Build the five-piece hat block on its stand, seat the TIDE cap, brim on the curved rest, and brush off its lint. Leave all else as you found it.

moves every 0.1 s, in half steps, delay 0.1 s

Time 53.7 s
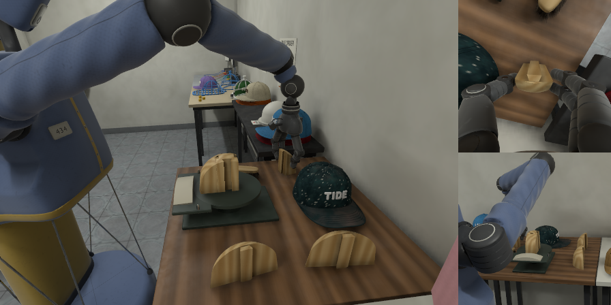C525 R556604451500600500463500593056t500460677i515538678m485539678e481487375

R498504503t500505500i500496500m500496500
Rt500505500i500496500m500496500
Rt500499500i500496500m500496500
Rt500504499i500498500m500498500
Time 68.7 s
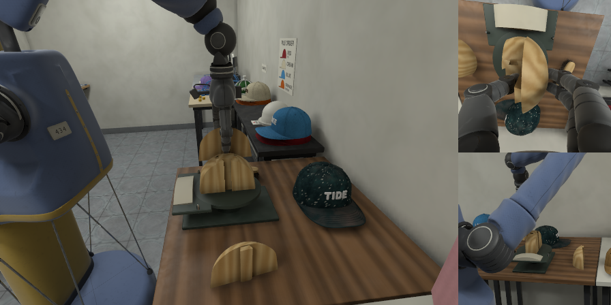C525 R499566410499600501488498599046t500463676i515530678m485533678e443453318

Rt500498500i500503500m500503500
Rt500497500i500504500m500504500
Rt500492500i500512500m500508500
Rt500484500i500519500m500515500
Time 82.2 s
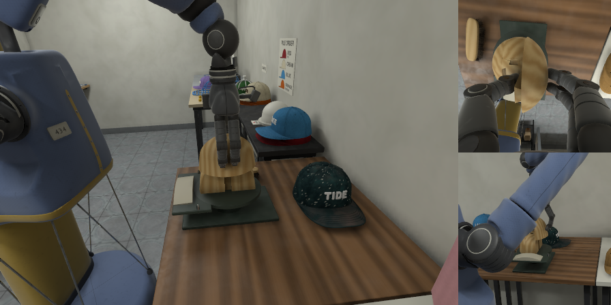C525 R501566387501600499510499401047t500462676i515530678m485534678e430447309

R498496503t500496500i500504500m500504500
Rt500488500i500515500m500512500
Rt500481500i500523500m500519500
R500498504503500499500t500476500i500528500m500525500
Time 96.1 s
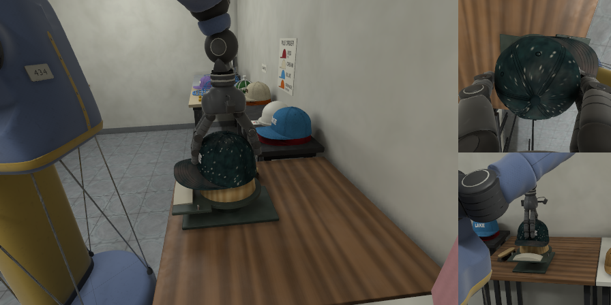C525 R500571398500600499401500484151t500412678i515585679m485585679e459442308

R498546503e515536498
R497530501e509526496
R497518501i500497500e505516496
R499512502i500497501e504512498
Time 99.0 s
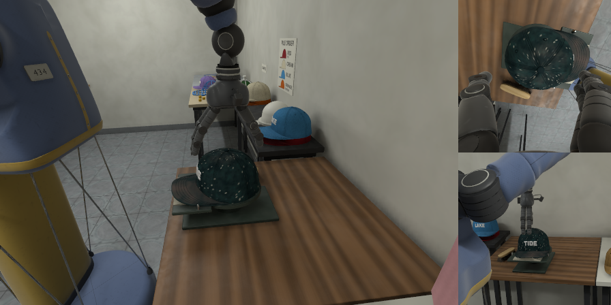C525 R503565408491600502406492466152t500409676i515591678m485589678e463440317

R518488565514442527500t500505500i500488500m500488500
R518494565516442527500i500490500m500488500e539504581
R519496568520442524500t500503500i500489500m500489500e538504590
R518498570523444524500t500510500i500489500m500488500e536508590
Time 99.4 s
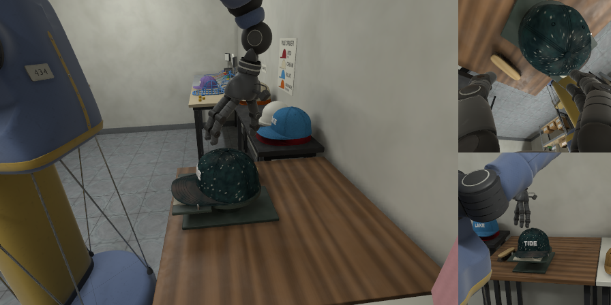C525 R507563422470595505432483429138t500414677i515575678m485574678e471440334

R518502570526446523500t500511500i500489500m500488500e535514595
R517508567530446523500t500510500i500489500m500488500e534518597
R517516563531448522500t500509500i500489500m500488500
R517536560529458518500t500509500i500489500m500488500
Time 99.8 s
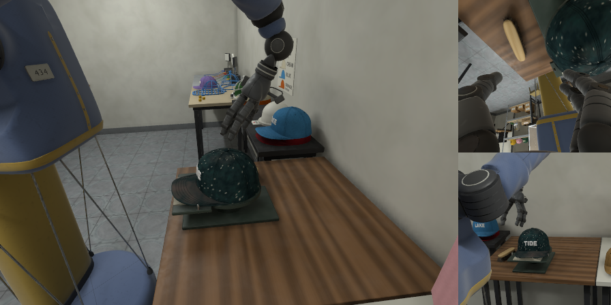C525 R511565435452587509467491406111t500427677i515561678m485560678e477442355

R513558558522470514500t500509500i500489500m500488500
R510582541512482507500t500509500i500489500m500488500
R502594523t500510500i500488500m500488500
R499584509501500498500t500510500i500488500m500495500
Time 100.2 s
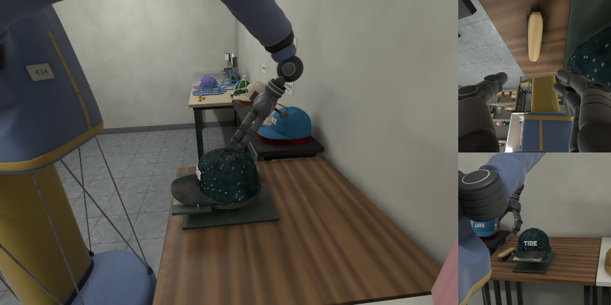C525 R513581444444582509483499402086t500439677i515548678m485546678e484454369

R496560502t500511500i500495500m500495500
R497530501t500510500i500495500m500496500
Rt500511500
Rt500506500i500499500m500499500
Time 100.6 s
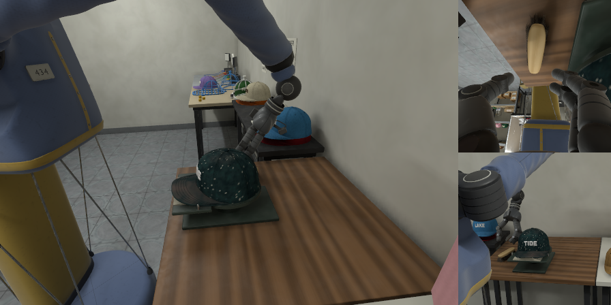C525 R513590444444583510482500402067t500451677i515541678m485540678e485460368

Rt500506499i500493499m500494499
R499500502i500499500m500499500
R490514501t500507499i500495499m500496499
R480532502t500503500i500502500m500502500
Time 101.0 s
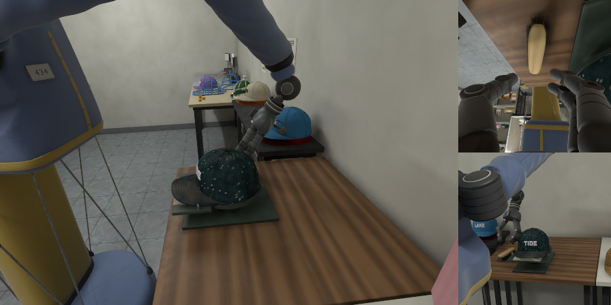C525 R513591444445583510482500402058t500457676i515538678m485538678e486461368

R467548503
R462556505
R465552507
R474542507t500503500i500497500m500497500
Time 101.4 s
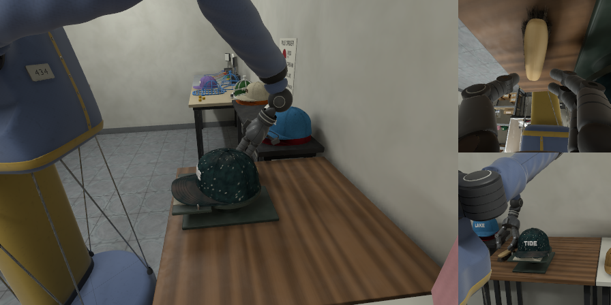C525 R506602445445583510482500402057t500459676i515539678m485539678e487469365

R483532504501502498500t500505500i500495500m500496500
R489526503m500496500
R493520503t500505500i500495500m500496500
R496512502t500505500i500495500m500496500
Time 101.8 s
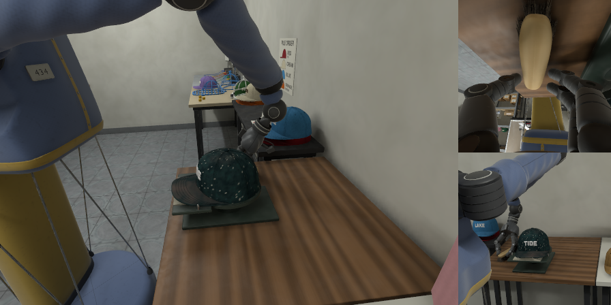C525 R504608445445583511482500402048t500464676i515534678m485535678e488473364

Rt500505500i500495500m500496500
Rt500505500i500495500m500496500
R498498503t500505500i500495500m500496500
Rt500505500i500495500m500496500
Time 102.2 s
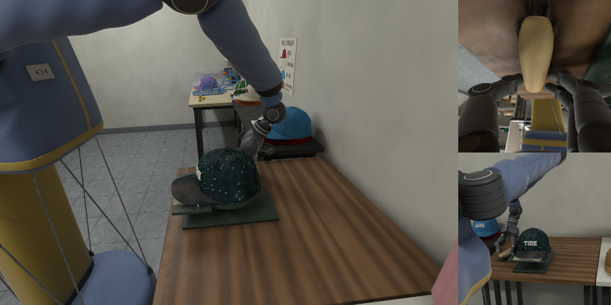C525 R504609445445583511481500402038t500470677i515529678m485530678e488474364

Rt500499500i500501500m500496500
Rm500496501
Rt500506499i500496499m500498500
Rt500519494i500486496m500491497
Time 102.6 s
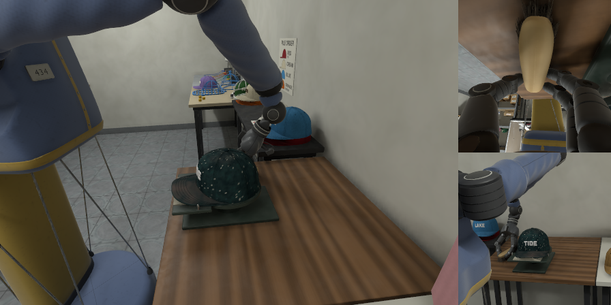C525 R504609445445583511482500402037t500469677i515529678m485527678e488474364

Rt500529489i500478493m500482493
R499494502t500530487i500476492m500478492
R499484502t500524490i500479493m500480493e502492508
R499474502t500519493i500482495m500484495e502480508
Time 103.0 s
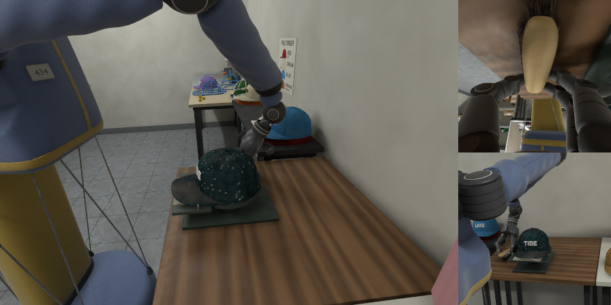C525 R504608445445583511482500402032t500474676i515528678m485528678e488473364

R499464502e502470508
R496458502e500464507
R497446501e500456504
R497440501e500452504
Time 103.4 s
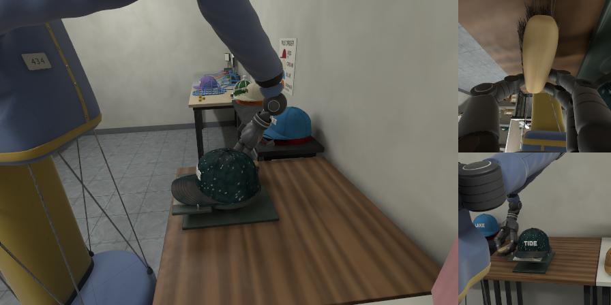C525 R504600445445583511482500402032t500474676i515528678m485528678e488464364

R499442502e501452506
R498450503e502458508
R499452502e502460508
R499452502e500458507
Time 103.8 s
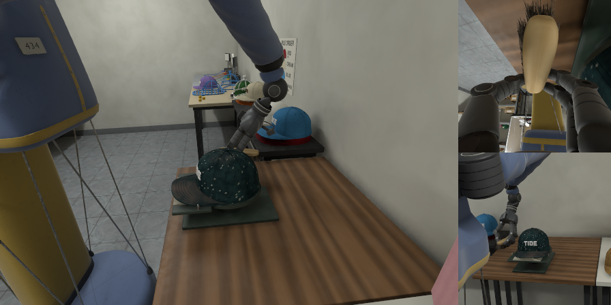C525 R504590446445583511482500402032t500474676i515528678m485528678e488456364

R497458501e501466506
R496458502e503466507
R499454502e502460508
R499452502e502458508
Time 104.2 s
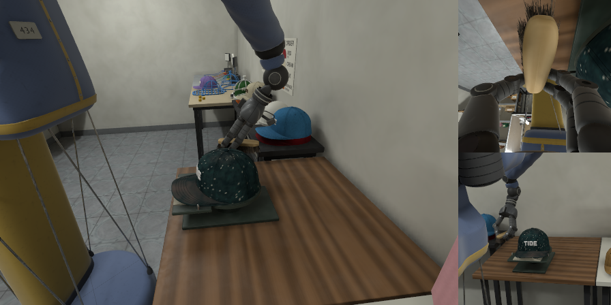C525 R504579445445583511482500402032t500474676i515528678m485528678e488445364

R496452502e500460507
R496458502e501466506
R497456501e503464507
R499454502e502460508
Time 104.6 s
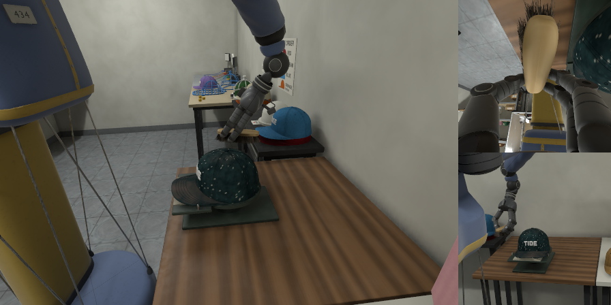C525 R504570445445583511482500402032t500474676i515528678m485528678e488436363

R499452502e502458508
R498452503m500483494e502460508
R499450502e500458507
R497458501e502466508
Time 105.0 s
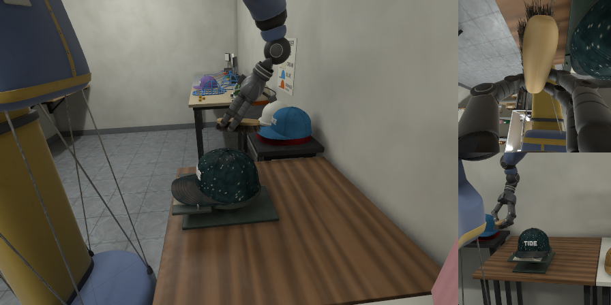C525 R504561445445583511482500402032t500474676i515528678m485528678e488426364

R496456502e503464507
R498454503e502462508
R499458502e502464508
R497470501e504472509
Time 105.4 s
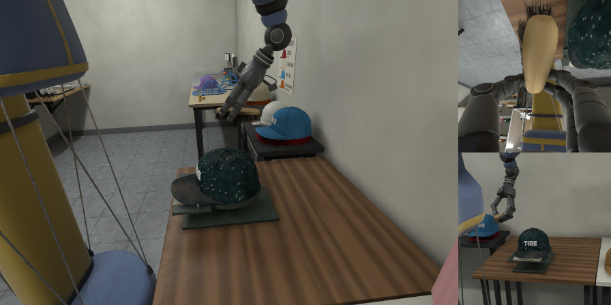C525 R504552445445583511482500402032t500474676i515528678m485528678e488417364

R496480502
R498490503
hold
R499494502
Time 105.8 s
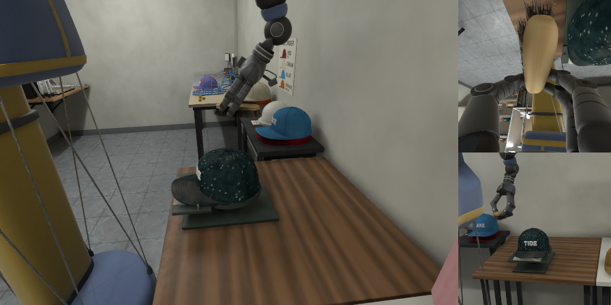C525 R504550445445583511482500402032t500474676i515528678m485528678e488415364

hold
hold
R504502490490514501500
R514508478479528503500
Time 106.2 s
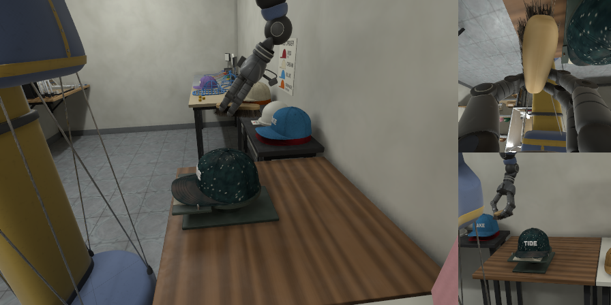C525 R504550445445583511481500402032t500474676i515528678m485528678e488415364

R521516466470544507500t500518494
R526518462461554509500t500521492i500480493m500480493
R525520459457560509500t500524491i500478492m500478492
R524518461455562507500t500527489i500476491m500476491
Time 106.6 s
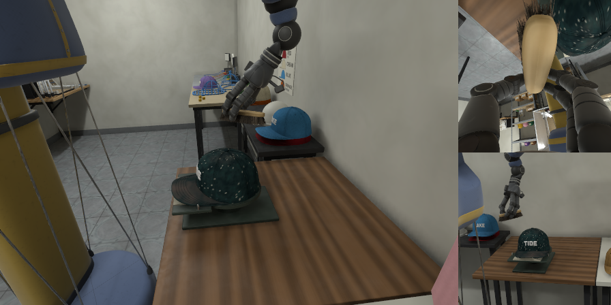C525 R510554437444582510446473421032t500473676i515528678m485528678e489422361

R523518463455562507500
R524516465455562507500
R521516466454562509500
R521516466454562509500e504520519
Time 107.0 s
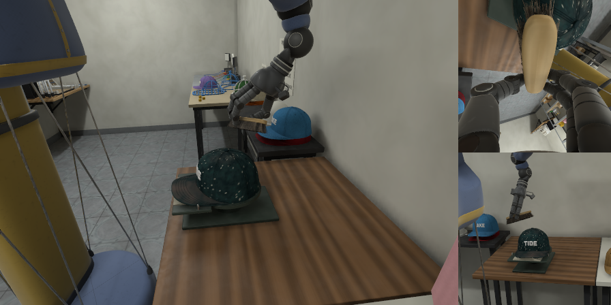C525 R515558428443582509421449465031t500473676i515527678m485527678e489430359

R520516468455562507500e502510520
R522514469454562506500e502502527
R520514468454562506500e503516525
R520514468454560506500e502516527
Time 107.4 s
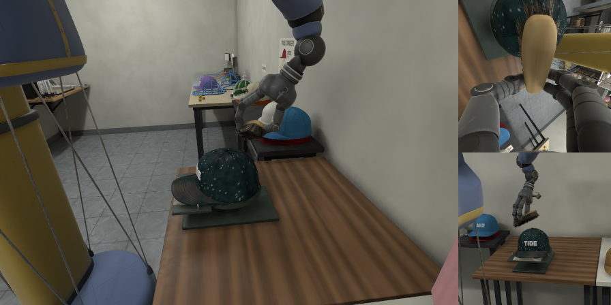C525 R520562421442581509422442521031t500473676i515527678m485527678e489432361

R522516464454560506500e505520526
R519520465454560506500e504522528
R524512465454560506500e504514535
R519516465453562508500e502524539
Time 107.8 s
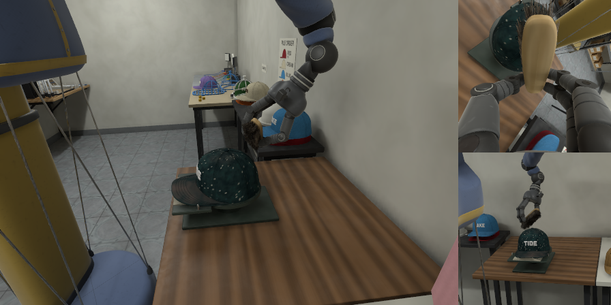C525 R525566413441580508445453569031t500473676i515527678m485527678e490434364

R521518466452562505500e503524537
R524516461452560505500e504528543
R524520461454558506500e503530552
R522522462456556506500e504530547
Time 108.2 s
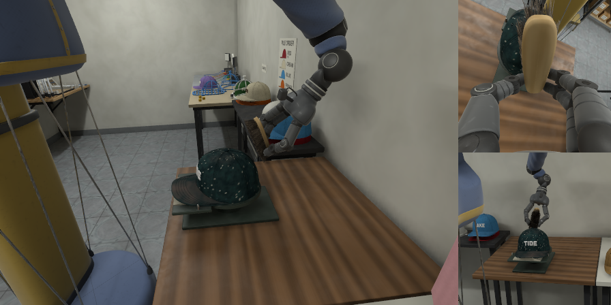C525 R530571405440580507485480597031t500473676i515527678m485527678e490439370

R517520466463546503500e502534539
R504528474473532502500e500546531
R486538489486516500500e499548509
R472538499t500525491i500478493m500478492e501536491
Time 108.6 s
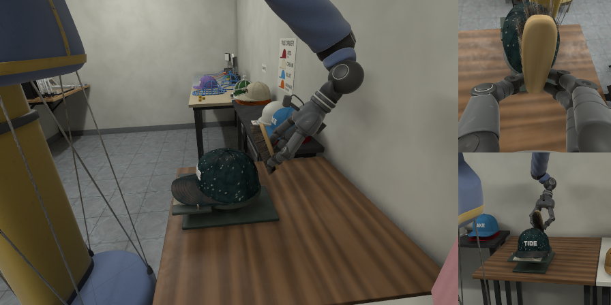C525 R533576399440579506510500600031t500473676i515527678m485527678e490443374

R467528503498500499500t500522492i500480493m500480492e498522485
R472520504t500520493i500482494m500481493
R482510503500500500500t500523491i500479493m500479492
Rt500519494i500483495m500483494
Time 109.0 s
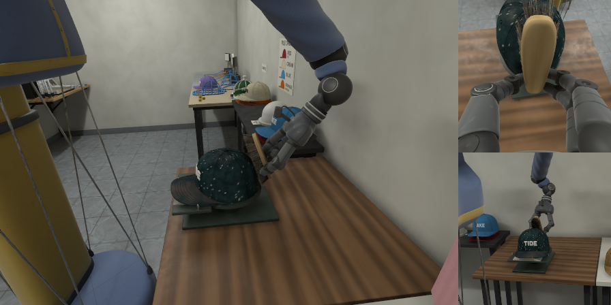C525 R528582399440580506511501599032t500473676i515527678m485527677e490447368

Rt500520493i500482494m500482493
Rt500523492i500480494m500479493
R493496507500496500500t500527489i500476492m500476491
R492490528501474498500
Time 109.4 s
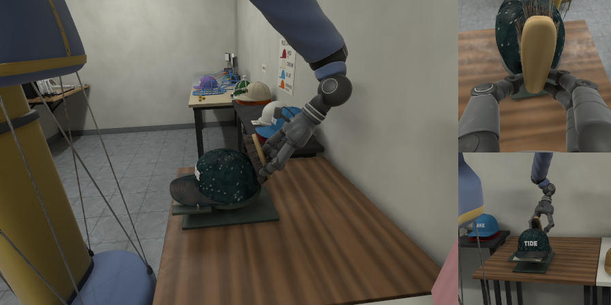C525 R528582400439579505510501600032t500473676i515527678m485527677e490447369

R490486550500448496500
R477490563500434496500i500477492e501482623
R464498562499430497500e494490607
R457506553499430497500e493490590
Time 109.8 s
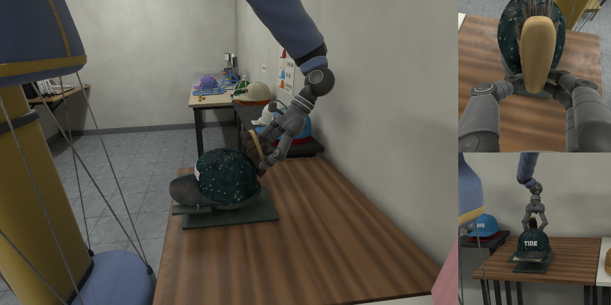C525 R525581409444581481469500595031t500473676i515527677m485527677e490441389

R454510551498430499500e490492588
R447512547499432502500t500530487m500479493e489492582
R439514545499432502500e488486573
R433498539497432501500
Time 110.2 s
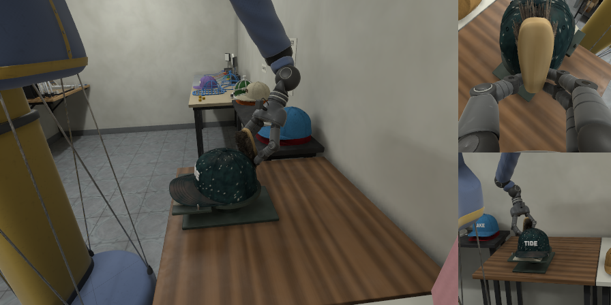C525 R517582419460581456427500568031t500472676i515526677m485526677e488436405

R433486531496432502500e491472544
R429490519496432502500e492474532
R429502505496432502500e495486520
R427510499496432502500e496498514
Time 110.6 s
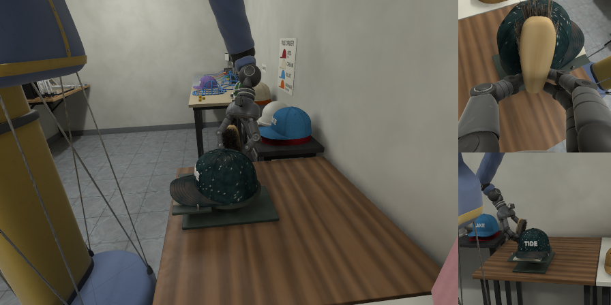C525 R504581424485579440403501525031t500473676i515526677m485526677e486429412

R428510495497432501500e493490522
R429500482497434501500e497488508
R431482474497434501500e502484489
R435466469497432501500
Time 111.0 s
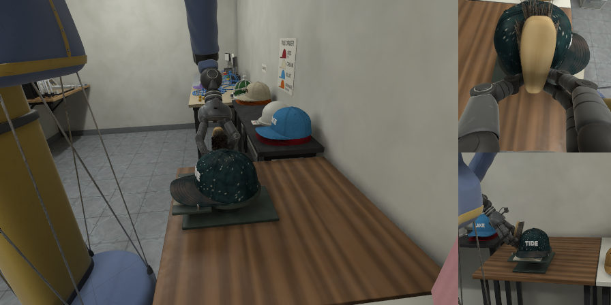C525 R493582422511578438401501483031t500473676i515527677m485527678e486426414

R441458463497432501500
R450466455498432499500
R459486449499434502500e511502455
R465498447499434502500e516524444
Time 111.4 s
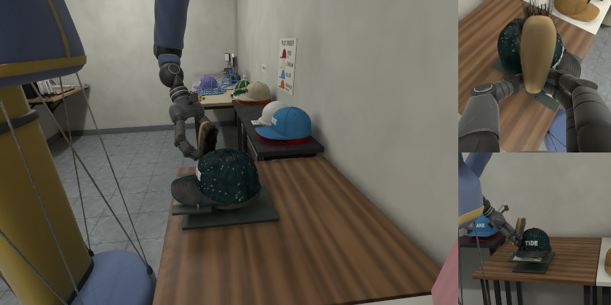C525 R481575413543577453426500433031t500473676i515527677m485527678e485419412

R471502449500436500500e516528440
R476504455500440500500e519546413
R479504458500446500500e523560368
R485504460500454500500t500529488i500477492m500478492e519558349
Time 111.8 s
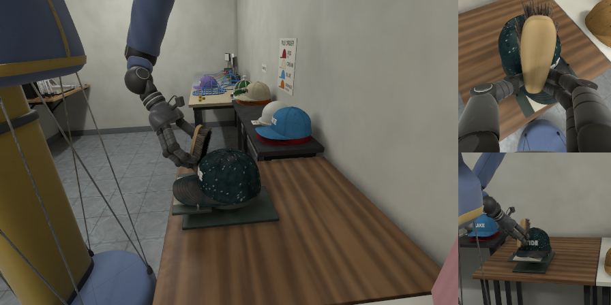C525 R476576404558578476462500408031t500473676i515527677m485527678e489427393

R491498469501464498500e510536367
R493490477501472498500e501514381
R492488483501474498500e495502379
R492488483501474498500
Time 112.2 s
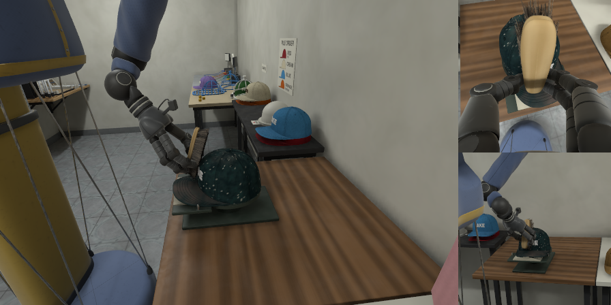C525 R475575398562578490484500401031t500473676i515527677m485527678e490432370

R493488481501476498500
R493496484502482501500e464486327
R497498489503488502500e457490323
R501496494504490500500e450494330
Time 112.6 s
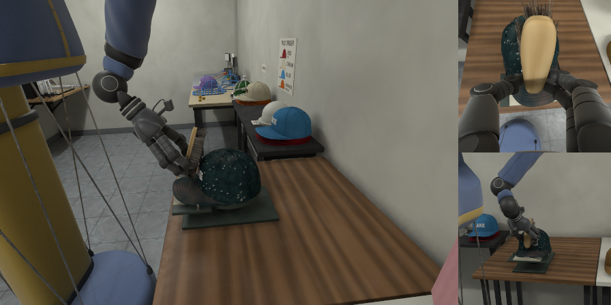C525 R475575394563578499498501400031t500473676i515527677m485527678e485430341

R498498499504490500500e440502335
R497498501503490502500e428512335
R502492501504488500500e421512335
R504494500504488500500e417518354
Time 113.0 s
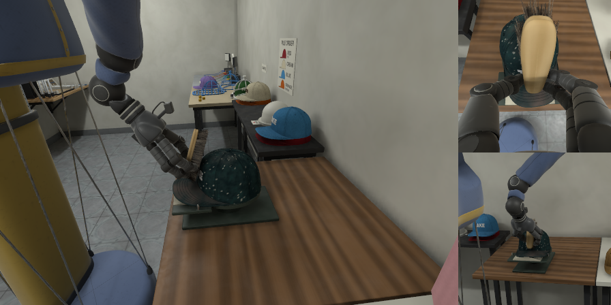C525 R475576392562578505505503400031t500473676i515527677m485527678e473433312

R504494500504488500500e420526368
R507492500504488500500e419526384
R508494498506490499500e427524405
R507496497506490499500
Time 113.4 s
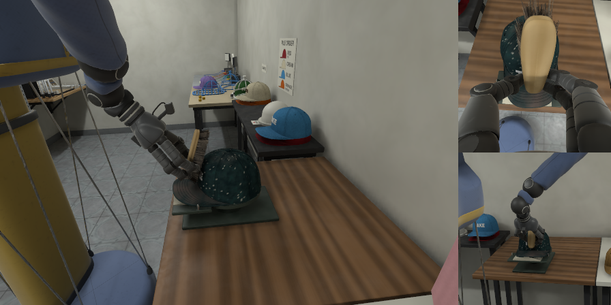C525 R476575391562578511512504401031t500473676i515527677m485527678e460438291

R508498495504488500500e442512431
R512498489511482502500
R514500481518476504500
R517502473521472504500
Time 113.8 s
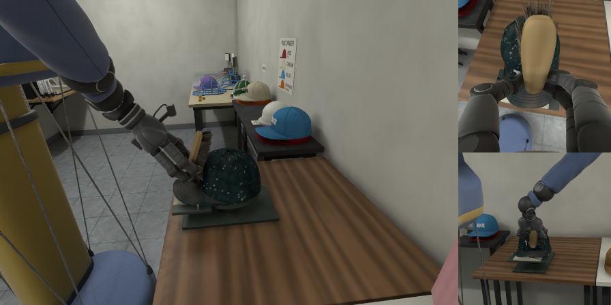C525 R478576388558578523524511403031t500473676i515527677m485527678e446439276

R520502472522470507500e385504405
R524504473526470511500e386510415
R527502472532470517500e395508427
R532502471531470519500e415514447
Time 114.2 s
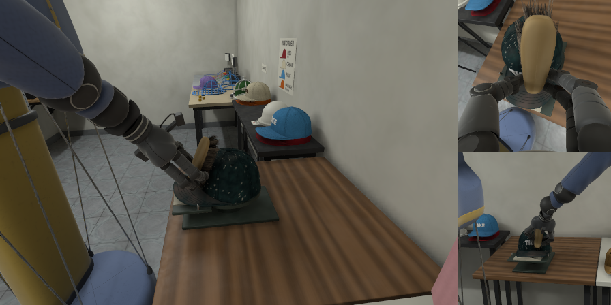C525 R481577383545576548542530414031t500473676i515526677m485526677e425439260

R526502481520480513500e447514467
R516498493e481504488
hold
hold
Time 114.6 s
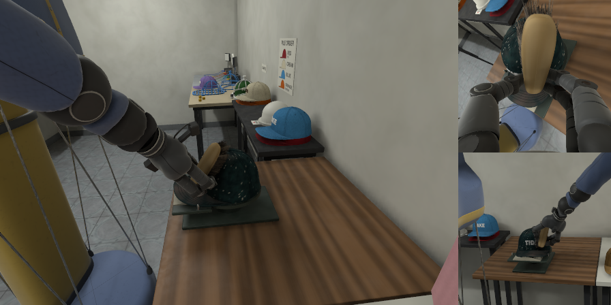C525 R484577380535573558547540421031t500473676i515527677m485527677e418441256

R489496517488514493500t500528489i500476491e489528495
R477494530476526482500e489554495
R467494538469532481500e513562510
R466488540470534484500e546550531
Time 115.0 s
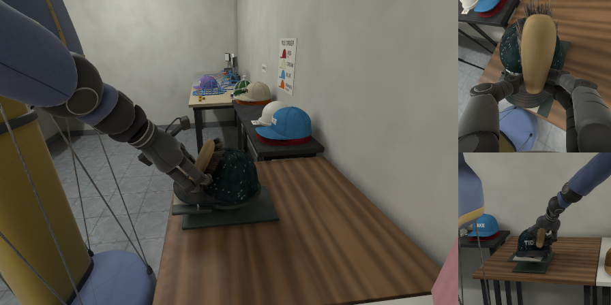C525 R480576384549576542538524411031t500473676i515526677m485527677e419449257

R467484541472538488500e581538555
R471484539475536491500e597530568
R482490529484526495500e576520559
R493494519492518497500e553510543
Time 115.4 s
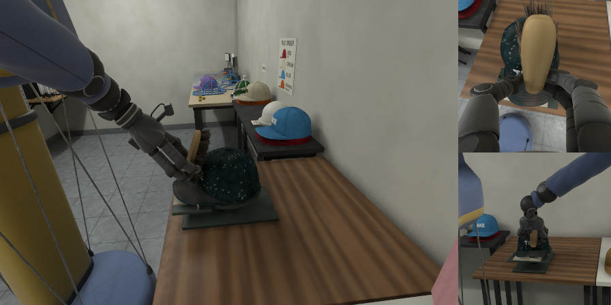C525 R476574389560578518519508402031t500473676i515526677m485527677e432454266

R496500514497512498500e541504537
R496500514497510501500e542502538
R498500515497510501500e545502542
R499500516496512500500e550508548
